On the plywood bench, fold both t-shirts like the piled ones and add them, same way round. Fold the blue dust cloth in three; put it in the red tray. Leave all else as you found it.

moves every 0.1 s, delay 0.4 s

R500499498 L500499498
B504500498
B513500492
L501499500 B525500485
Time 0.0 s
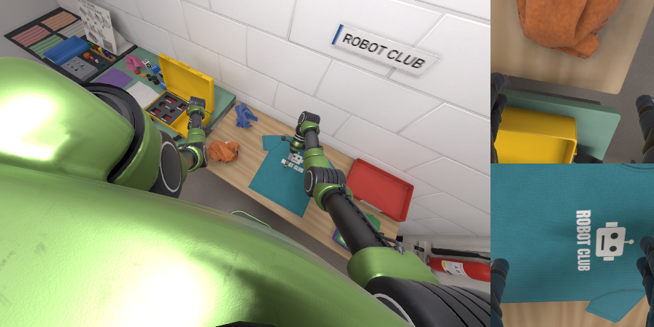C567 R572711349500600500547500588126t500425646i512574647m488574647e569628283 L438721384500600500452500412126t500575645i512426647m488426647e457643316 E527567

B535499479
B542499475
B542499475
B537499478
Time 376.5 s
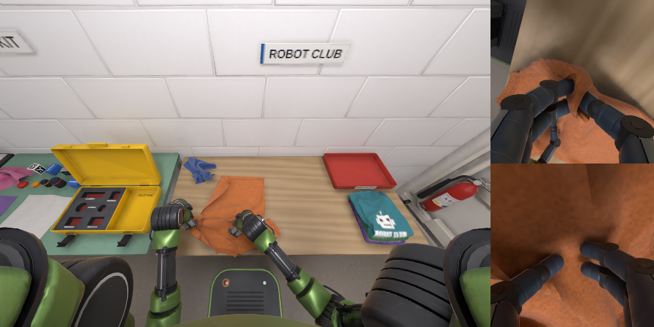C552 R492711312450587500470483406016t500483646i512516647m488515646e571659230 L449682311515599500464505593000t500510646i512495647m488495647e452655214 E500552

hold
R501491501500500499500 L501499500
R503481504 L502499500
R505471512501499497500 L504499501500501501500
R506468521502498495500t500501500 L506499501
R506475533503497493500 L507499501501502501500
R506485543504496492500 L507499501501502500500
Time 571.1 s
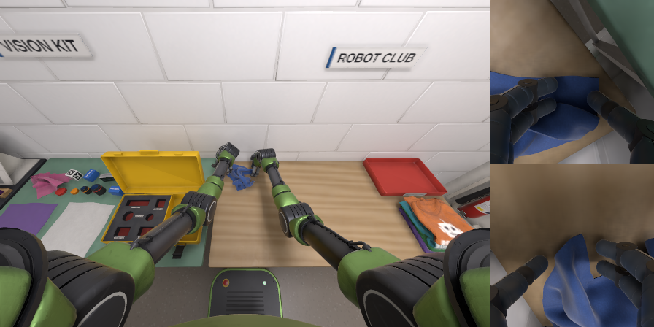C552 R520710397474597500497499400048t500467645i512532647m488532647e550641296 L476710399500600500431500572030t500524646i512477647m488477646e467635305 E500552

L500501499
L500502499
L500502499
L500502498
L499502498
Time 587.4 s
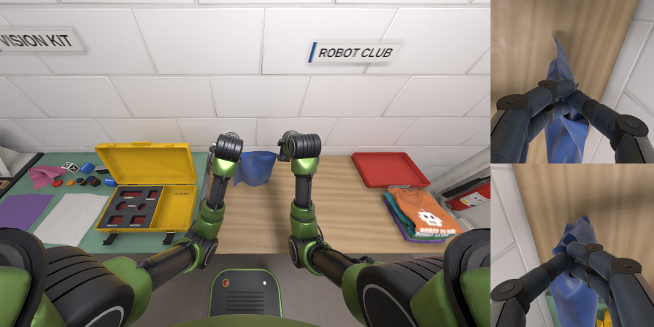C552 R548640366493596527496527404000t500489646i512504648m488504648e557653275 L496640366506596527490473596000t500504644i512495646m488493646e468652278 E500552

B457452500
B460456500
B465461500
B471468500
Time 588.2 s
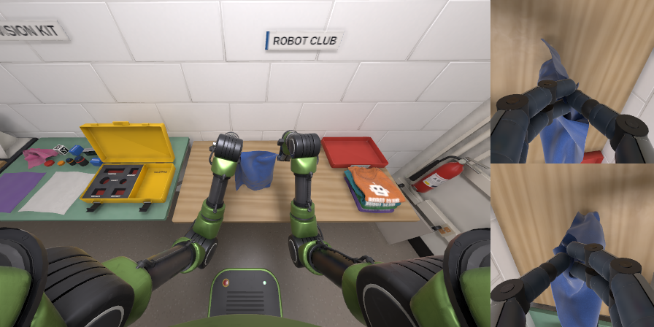C552 R547640367492596527496527404000t500489646i512504648m488504648e556653276 L496640367506596527490473596000t500504644i512495646m488493646e466652279 E500552

hold
hold
hold
hold
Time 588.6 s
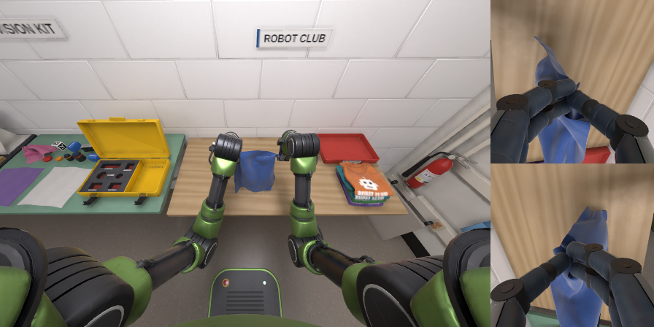C552 R547640368492596527496527404000t500489646i512504648m488504648e555653277 L495640367506596527490473596000t500504644i512495646m488493646e466652279 E500552

hold
hold
hold
hold
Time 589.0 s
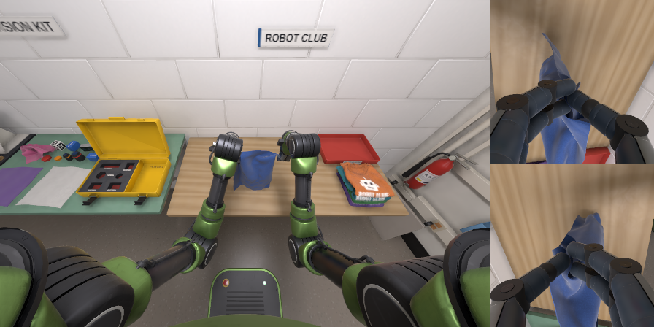C552 R548640367493596527496527404000t500489646i512504648m488504648e557653275 L496641366506596527490474596000t500504644i512495646m488493646e468651278 E500552

hold
hold
hold
hold
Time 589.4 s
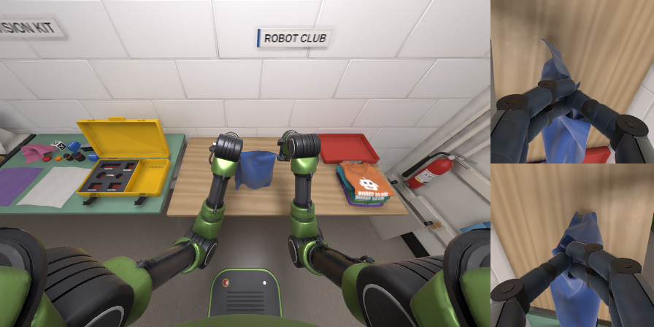C552 R548640367493596527496527404000t500489646i512504648m488504648e557653275 L496640366506596527490473596000t500504644i512495646m488493646e467652278 E500552

hold
hold
hold
L499499499
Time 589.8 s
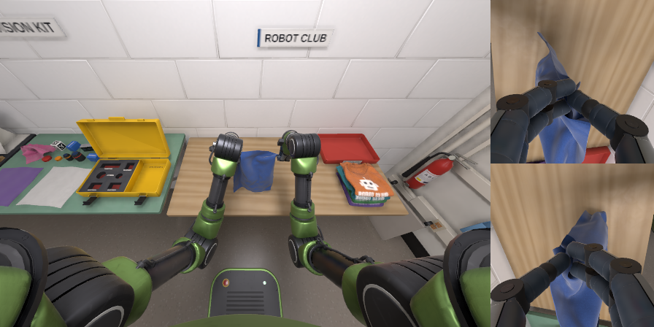C552 R548640367493596527496527404000t500489646i512504648m488504648e557653275 L496640366506596527490473596000t500504644i512495646m488493646e467652278 E500552

R498499502 L496499502
R495498505500501500500 L492498505
R492498510499502500500 L487498510499499500500
R489498514499503501500 L483497514
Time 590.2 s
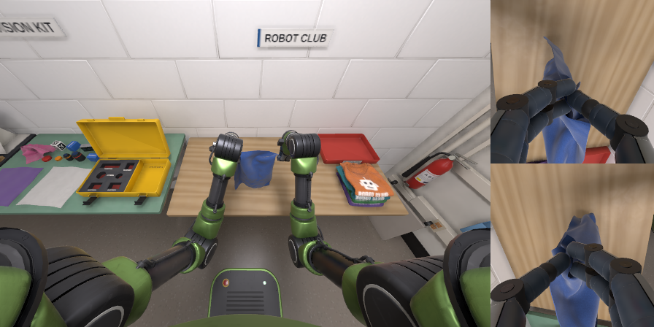C552 R548640367493596527496527404000t500489646i512504648m488504648e557653275 L496640366506596527490474596000t500504644i512495646m488493646e467652278 E500552

R488497516499503501500 L480497516499498499500
R488497516499503501500 L479497516
R487497516499503501500 L479497516
R487497516 L480496516499499500500
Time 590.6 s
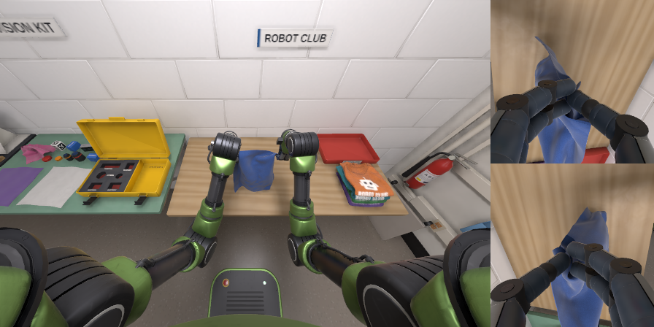C552 R546640369493596526495526404000t500489646i512504648m488504648e556652278 L493640369506596527489474596000t500504644i512495646m488493646e466651281 E500552

R488497516500503501500 L480496516499498500500
R488497516500503501500 L480496516
R488497516499503501500 L480496517500498499500
R488497516499503500500 L480496516
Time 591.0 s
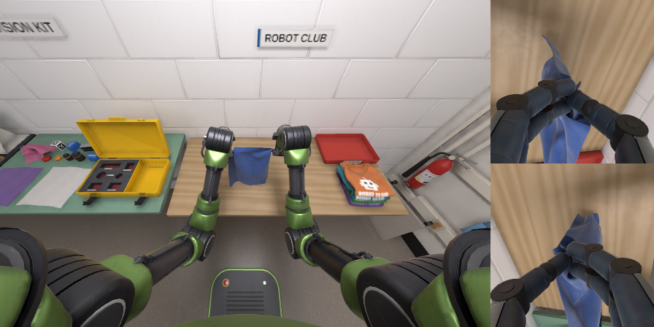C552 R542639375493597525491524403000t500489646i512504648m488504648e554650283 L487639374507596526488475596000t500504644i512495646m488493646e464649284 E500552

R490497513 L483498513499499499500
R492497510500502500500 L487498510
R495498505 L492498505
hold
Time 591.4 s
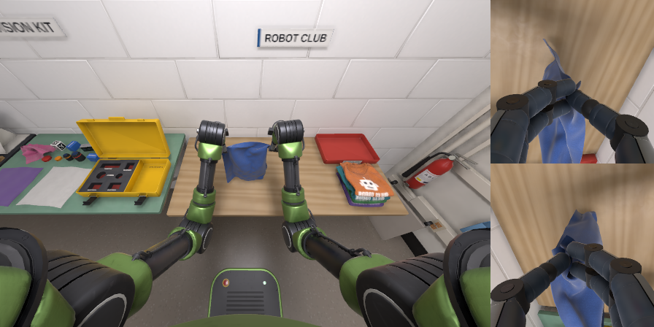C552 R538639380492597525488524404000t500489646i512504648m488504648e551647288 L481638380507597525486476596000t500504644i512495646m488493646e462647289 E500552

hold
hold
hold
hold
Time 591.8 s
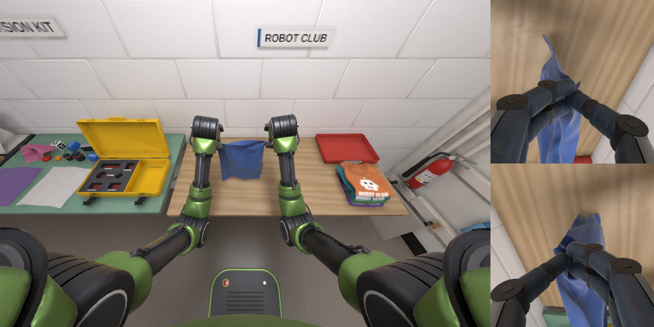C552 R536638384493597524486523404000t500489646i512504648m488504648e550645290 L477638384507597524485477596000t500504644i512495646m488493646e461646291 E500552

hold
hold
R501500498
hold
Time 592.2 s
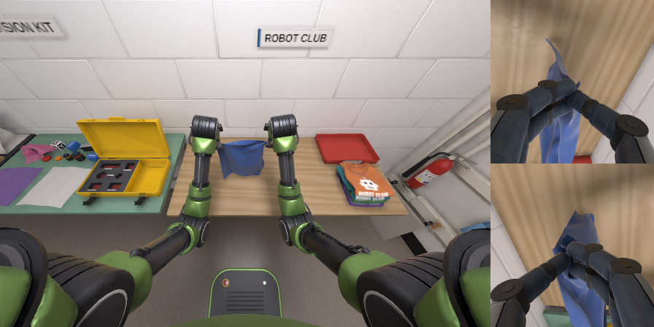C552 R536638384493597524486523404000t500489646i512504648m488504648e550645290 L476638384507597524485477596000t500504644i512495646m488493646e461646291 E500552

hold
hold
hold
R500499499
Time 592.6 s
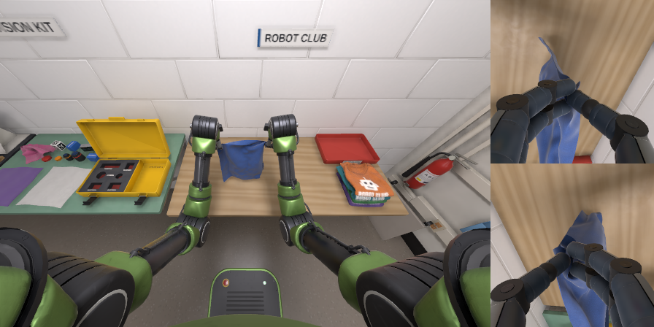C552 R536638384493597524486523404000t500489646i512504648m488504648e550645290 L476638384507597524485477596000t500504644i512495646m488493646e461646291 E500552

hold
hold
hold
hold
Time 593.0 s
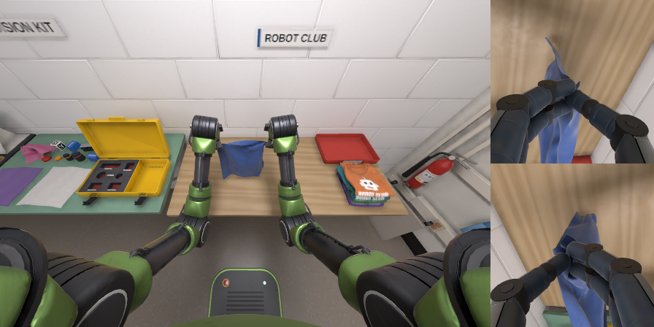C552 R536638384493597524486523404000t500489646i512504648m488504648e550646290 L476638384507597524485477596000t500504644i512495646m488493646e461646291 E500552

hold
hold
hold
hold
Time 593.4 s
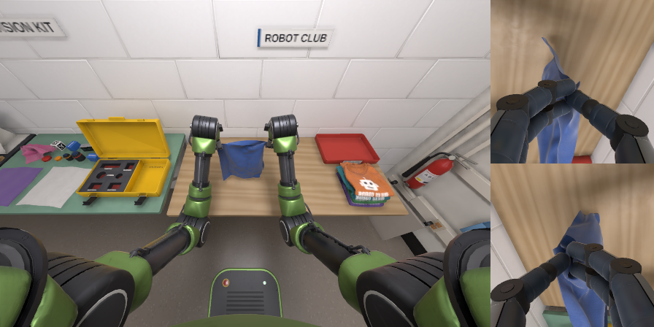C552 R536638384493597524486523404000t500489646i512504648m488504648e550646290 L476638384507597524485477596000t500504644i512495646m488493646e461646291 E500552

hold
hold
hold
hold
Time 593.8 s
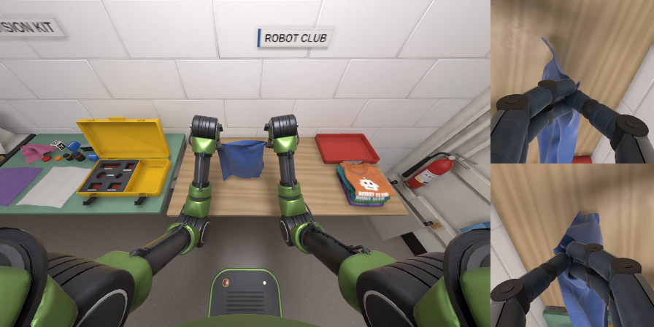C552 R536638384493597524486523404000t500489646i512504648m488504648e550646290 L476638384507597524485477596000t500504644i512495646m488493646e461646291 E500552

hold
hold
hold
hold
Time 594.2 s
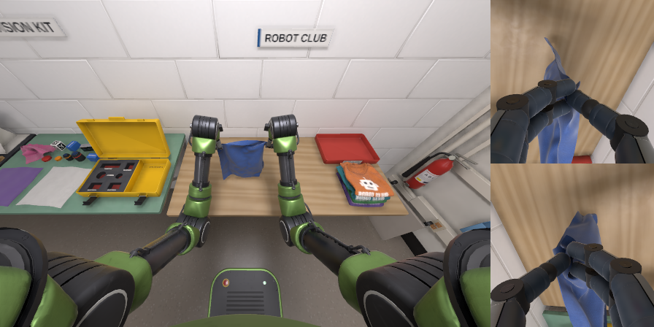C552 R536638384493597524486523404000t500489646i512504648m488504648e550646290 L476638384507597524485477596000t500504644i512495646m488493646e461646291 E500552

hold
R500503495 L500504495501500500500
R501508491502500500500 L499508491502500500500
R502514485503500500500 L499515485504499501500
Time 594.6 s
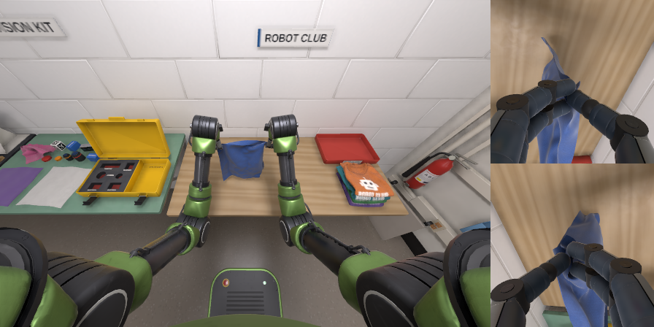C552 R536638384493597524486523404000t500489646i512504648m488504648e550646290 L476638384507597524485477596000t500504644i512495646m488493646e461646291 E500552

R502518481504500500500 L499518481505499501500
R502519478505501500500 L499521477505500501500
R502520476505501501500 L499521476505500500500
R502520475505501501500 L499521475505500500500
R501520475505500500500 L500520475505500500500
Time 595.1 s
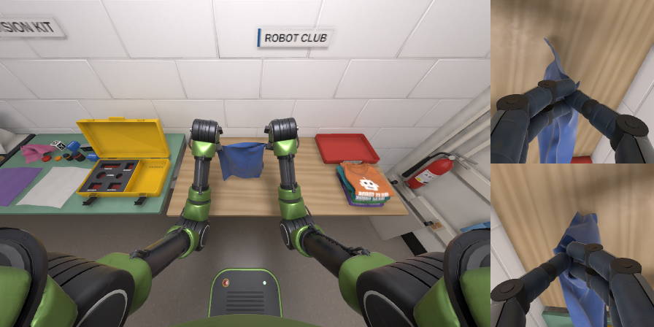C552 R536641381493596526486525404000t500489646i512504648m488504648e551649284 L476641381506596527484475595000t500504644i512495646m488493646e460650284 E500552

R501519474505500500500 L500519474505500500500
R501518473505500500500 L501517473505500500500
R501517472505500500500 L500517472505500500500
R501516471505500500500 L500517471505500500500
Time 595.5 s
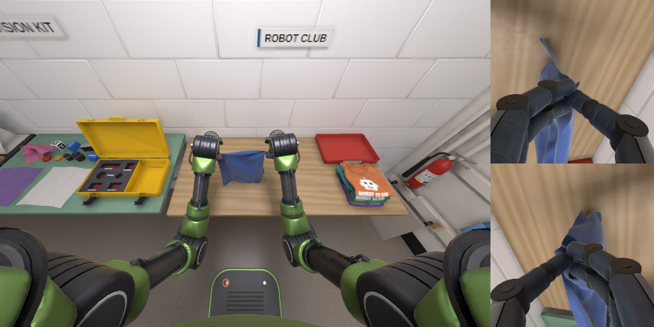C552 R537648374493595532485530406000t500489646i512503648m488504648e553654272 L476648374506594532484469594000t500504644i512495646m488493646e458655272 E500552

R501516472505500500500i500484492 L500517472505500500500
R501516472505500500500 L501516472505500500500
R501517472505500500500 L501516472505500500500
R501517472505500500500 L500517472504500500500
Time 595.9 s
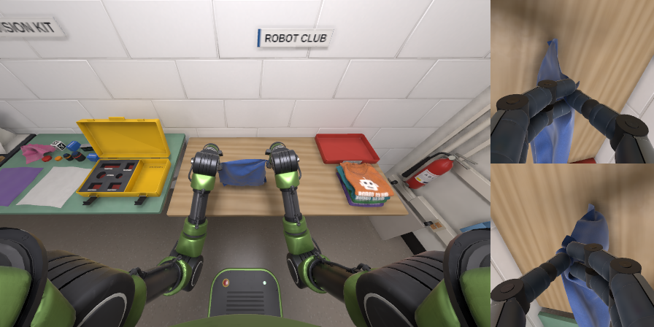C552 R537653367493593536485535407000t500489646i512503648m488504648e555658262 L476653367506593537484464592000t500504644i512495646m488493646e455658262 E500552

R501518472504500500500 L501518473504500500500
R500518473504500501500 L501518473504500500500
R500518473503500501500 L501518473504500500500
R501518473504500500500 L501518473504500500500
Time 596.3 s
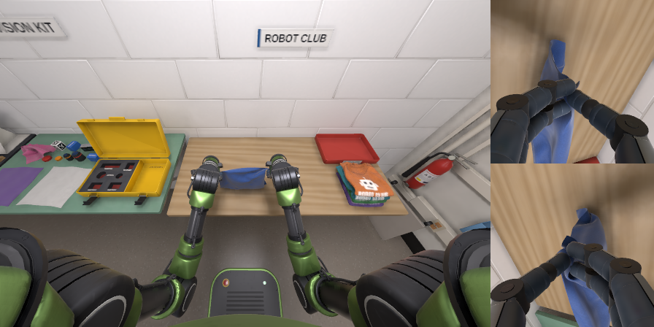C552 R537659357493590542485541410000t500489646i512503648m488503648e560660244 L476660357506590543484458590000t500504644i512495646m488493646e450660245 E500552

R501518473504500500500 L500518473504500500500
R500519473 L500519474
R500518474503500500500 L500518474503500500500
R500518474503500500500m500485492 L501519474503500500500
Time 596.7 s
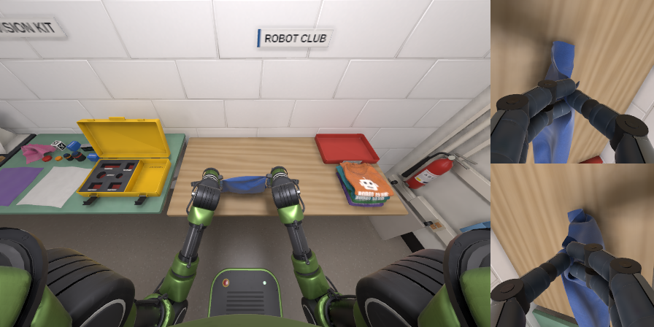C552 R537665349493588546485545412000t500489646i512503648m488503648e564659231 L476666348506588547484455588000t500504644i512495646m488493646e445659232 E500552

R501519474503500500500 L501519474503500500500
R501518474503500500500 L501518474503500500500
R501516478 L500515478
R500512483 L500512483502500500500
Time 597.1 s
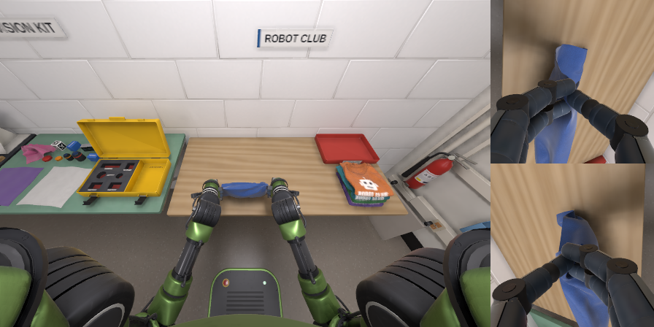C552 R537671342493587549485548413000t500493645i512498646m488502647e568658222 L476671341506587550484452586000t500504644i512495646m488493646e441657224 E500552

R500507490501500500500
L500504495
hold
hold
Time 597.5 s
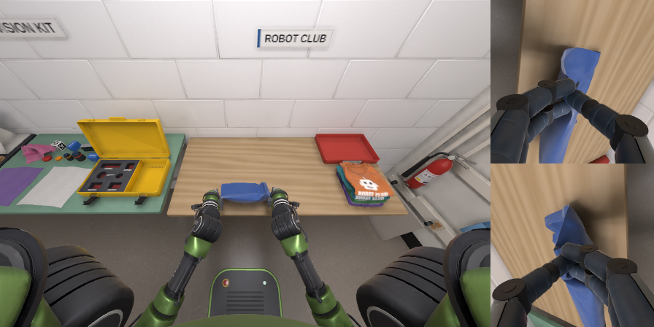C552 R537677334493585552485551415000t500493645i512498646m488502647e574654213 L476677333506585553484449584000t500504644i512495646m488493646e434654215 E500552

hold
hold
hold
L500500500
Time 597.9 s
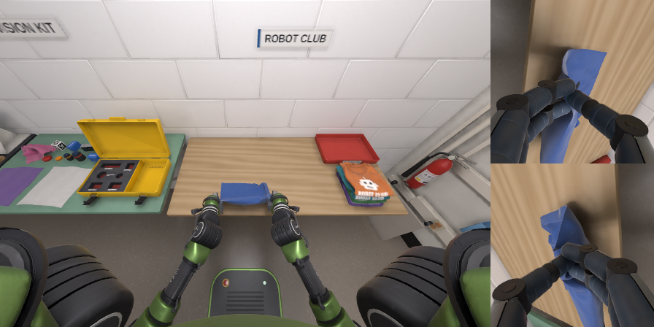C552 R537679331493585553485551416000t500493645i512498646m488502647e576653210 L476679331506584553484448584000t500504644i512495646m488493646e431653213 E500552

L501500501
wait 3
R500503497 L500503496
R500506493 L500506493
R500511488 L500510488
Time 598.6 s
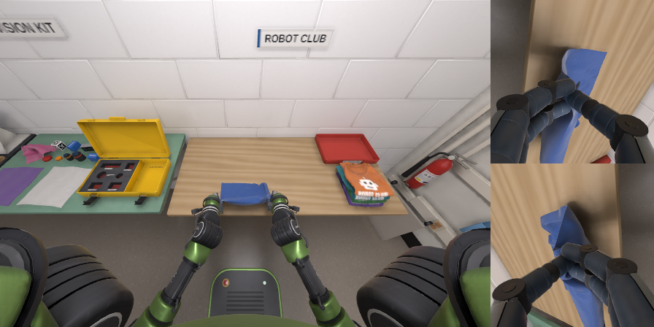C552 R537679331493585553485551416000t500493645i512498646m488502647e576653210 L476679331506584553484448584000t500504644i512495646m488493646e432653213 E500552

R501513485 L500512485
R501515483 L500514483
R501515483 L500515483
R501516483 L500516482
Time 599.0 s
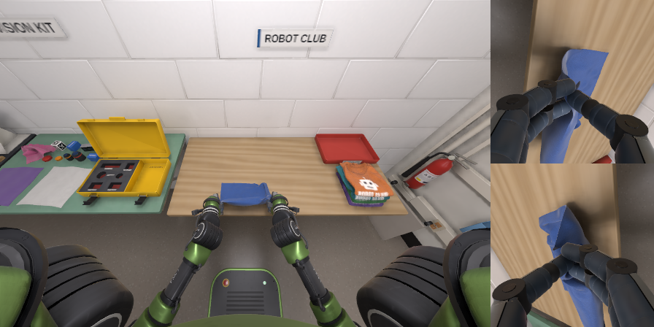C552 R537680330493585553485551416000t500493645i512498646m488502647e576653209 L476680330506584553484448584000t500504644i512495646m488493646e431653213 E500552

R501516484500501501500 L500516483
R500517483 L500515482
R500516483 L500515483
R500516483 L500515482499500500500
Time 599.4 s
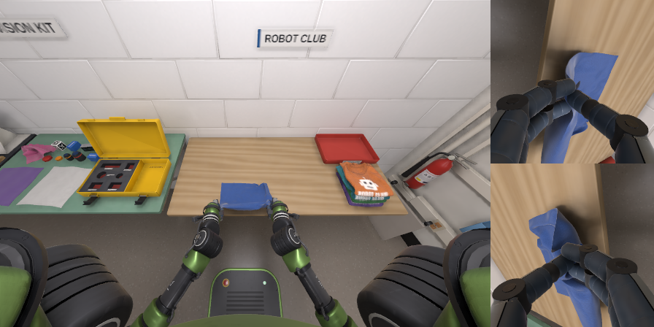C552 R538685325493585553485552416000t500493645i512498646m488502647e580651206 L476685325506584553484448584000t500504644i512495646m488493646e426651210 E500552

R501515483 L499515483
R501513486 L500513486
R501510489 L500510489
R500506494 L500506494
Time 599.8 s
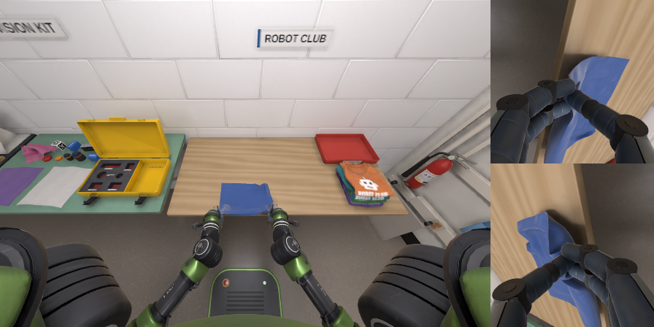C552 R537690319493585553484551416000t500493645i512498646m488502647e585648203 L476690319506584553484448584000t500504644i512495646m488493646e421648209 E500552

hold
hold
hold
hold
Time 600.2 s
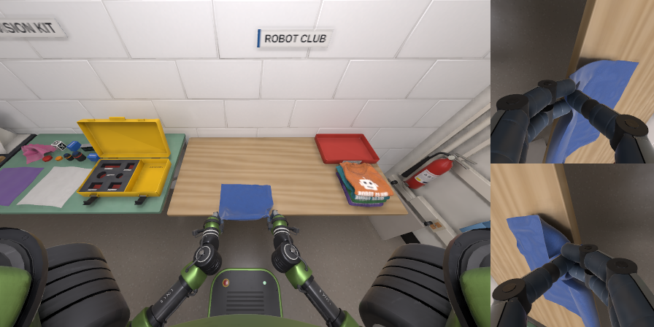C552 R538694315493584553484552416000t500493645i512498646m488502647e590646202 L476694315506585553484449584000t500504644i512495646m488493646e416646209 E500552

hold
R500500500
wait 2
R500501500500499499500 L500501496
R501501499500499498500 L500502492500500499500
R502502498501498494500 L500503488
R502501497501497491500 L500502487
R501497500501495488500 L500498494
R501493504500495486500 L500493502
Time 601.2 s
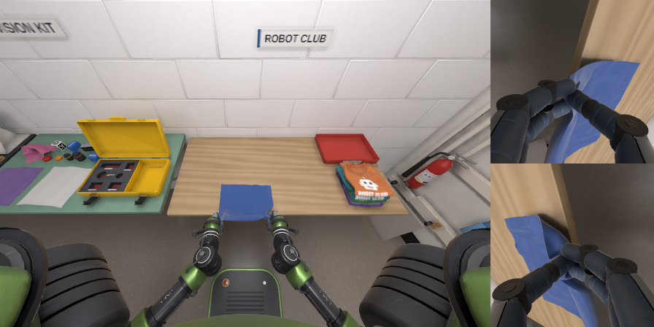C552 R538695315493585553485551416000t500493645i512498646m488502647e590646202 L476695314506585553484449584000t500504644i512495646m488493646e414646209 E500552

R500490508500495485500 L499489510500499501500
R500489510500495485500 L500488514
R499491512500495486500 L500490516
R500494514499495486500 L500493518500500501500
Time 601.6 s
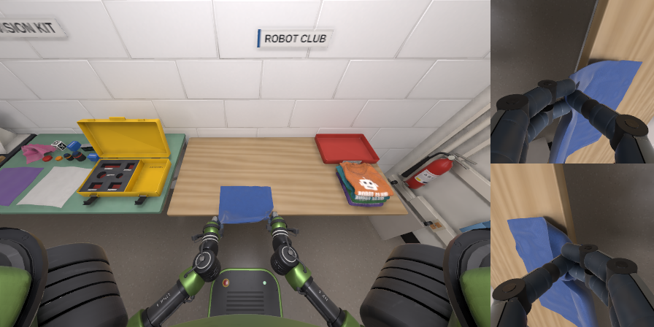C552 R538695314498585553492553416000t500493645i512498646m488502647e592646204 L476695311507585553483449584000t500504644i512495646m488493646e411645210 E500552

R500497515499495487500 L499496519
R500499516499495487500 L499498520500500502500
R499500517499495488500 L499500520
R500500518499496489500 L500500520501501501500
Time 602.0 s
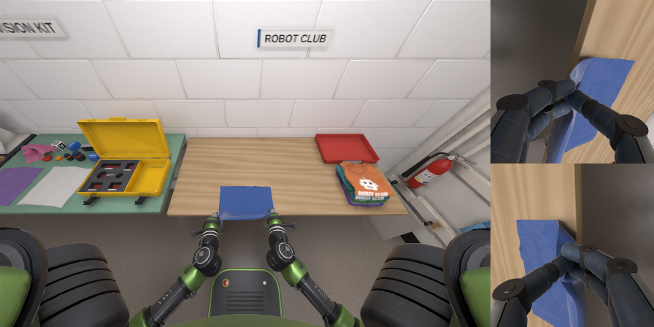C552 R539692317510584553505553415000t500493645i512498646m488502647e590648207 L476692314506585553483449584000t500504644i512495646m488493646e415646209 E500552

R500501518499496491500 L500501519501501501500
R500500518499496492500 L499501519
R500501517499495493500 L499501519500501501500
R500501517499495494500 L499501520
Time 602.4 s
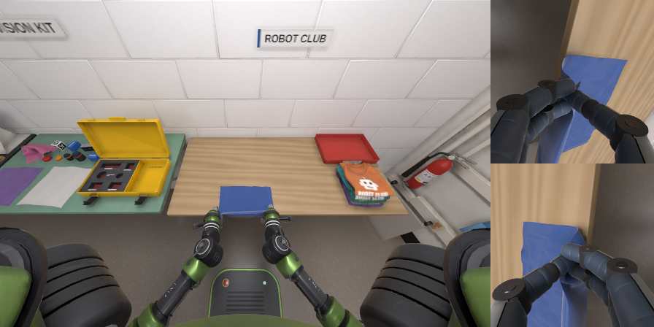C552 R539691322519583553518550415000t500493645i512498646m488502647e585651211 L475691321504585553484449584000t500504644i512495646m488493646e422649209 E500552

R500503517499495496500 L500502520500500502500
R500504517499496497500 L500504519500500502500
R500507516499496497500 L500506518500500503500
R500508515499496497500 L500509517
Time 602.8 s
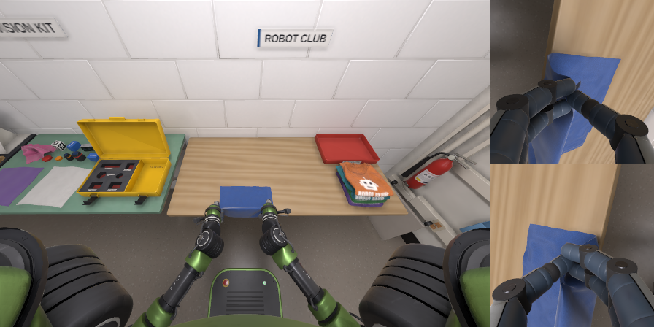C552 R539692328525581553527546416000t500493645i512498646m488502647e580654214 L475691327504585553485448584000t500504644i512495646m488492646e428651211 E500552

R500510515499496498500 L500510516500500502500
R500511514 L501511515500500502500
R500512513500498499500 L501512514
R500513511 L500513514
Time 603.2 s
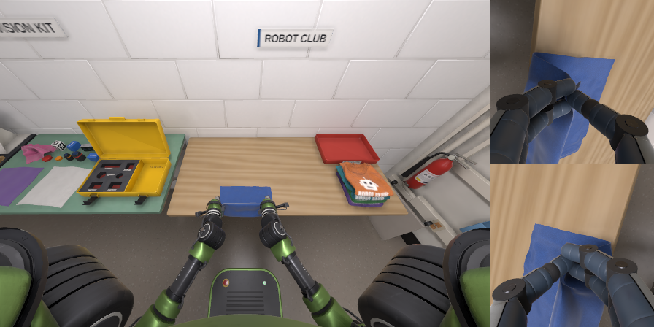C552 R539693334526581553533544416000t500493645i512498646m488502647e576655217 L475693334502585553487448584000t500504644i512495646m488492646e433654215 E500552

R500515510 L500515512
R500515508 L500516510
R499514506 L500514507
R500511504 L500511505
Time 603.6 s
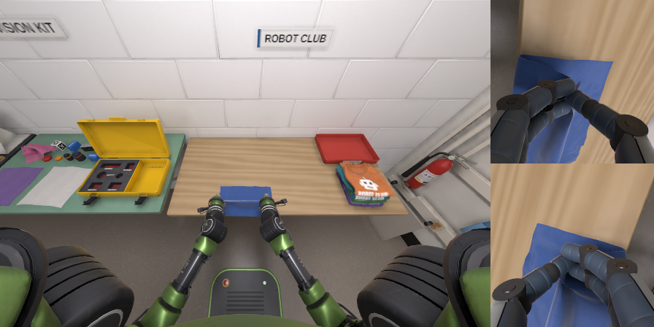C552 R539697339526581553537542417000t500493645i512498646m488502647e573656219 L476696339500585553488448584000t500504644i512495646m488492646e436656219 E500552

hold
R500503500 L500502501
hold
hold
